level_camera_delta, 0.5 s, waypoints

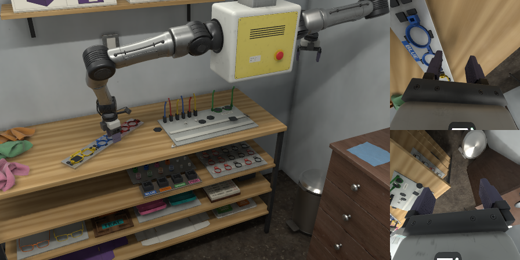R 608 653 1862, 0 100 0, 98 0 -18, 94. L -377 892 1441, 4 100 7, 59 3 -81, 50. Base. Camera 959, 0 51 86, 100 0 0

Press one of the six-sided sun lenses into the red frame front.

R500500500 L635501628496546505500 B500500500
